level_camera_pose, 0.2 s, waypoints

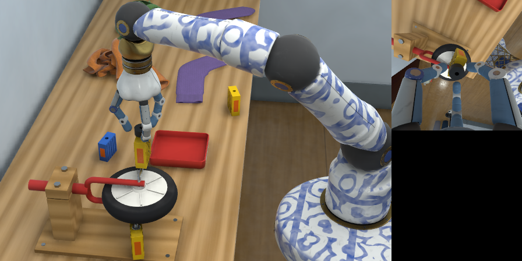R -116 811 1137, 0 100 1, 97 0 -22, 44, tips 0 -30 146, 26 15 146, -26 15 146. Base. Camera 1091, 0 58 81, 100 0 0
R471703534500600501597500478044t500500500i500500500m500500500 B500500500

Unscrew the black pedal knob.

R471703534501600501595500469044t500500501
